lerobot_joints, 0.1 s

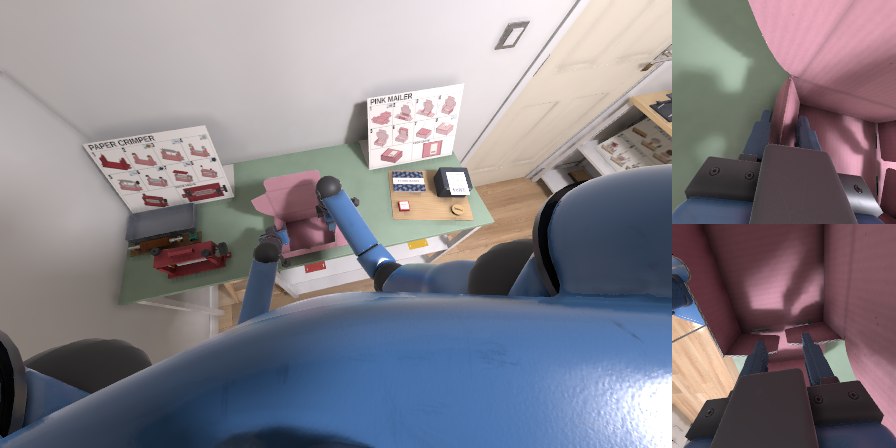R joints -19 10 91 0 -101 -73, 475 -79 878, 1 0 -100, 100 4 1, 48. L joints -16 -12 98 -9 -45 25, 495 122 846, 67 -8 -74, 4 -99 14, 35. Torso joints 764. Base. Camera 88 -14 1668, 42 -10 -90, -22 -97 0
{"right_j1.pos": -19.1, "right_j2.pos": 9.9, "right_j3.pos": 91.0, "right_j4.pos": -0.1, "right_j5.pos": -100.5, "right_j6.pos": -73.0, "right_grip.pos": 51, "left_j1.pos": -16.0, "left_j2.pos": -11.9, "left_j3.pos": 98.5, "left_j4.pos": -9.0, "left_j5.pos": -44.9, "left_j6.pos": 25.2, "left_grip.pos": 37, "t1.pos": 763.9, "forward.pos": 0.0, "left.pos": 0.0, "turn_left.pos": 0.0}

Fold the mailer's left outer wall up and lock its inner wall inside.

{"right_j1.pos": -18.9, "right_j2.pos": 10.3, "right_j3.pos": 89.6, "right_j4.pos": 0.1, "right_j5.pos": -100.1, "right_j6.pos": -73.1, "right_grip.pos": 52, "left_j1.pos": -19.0, "left_j2.pos": -11.2, "left_j3.pos": 95.9, "left_j4.pos": -18.3, "left_j5.pos": -44.1, "left_j6.pos": 30.9, "left_grip.pos": 35, "t1.pos": 763.5, "forward.pos": 0.0, "left.pos": 0.0, "turn_left.pos": 0.0}
